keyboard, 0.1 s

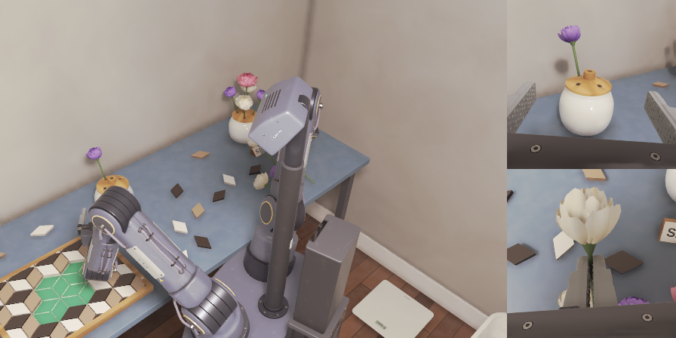R 110 1163 1569, -63 70 33, 49 3 87, 3. L -388 1127 1162, -14 0 99, 99 0 14, 110. Base. Camera 1322, 4 63 78, 100 -6 0

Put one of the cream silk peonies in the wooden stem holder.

R> a24 r3 s13 i1 q2 j2 x3
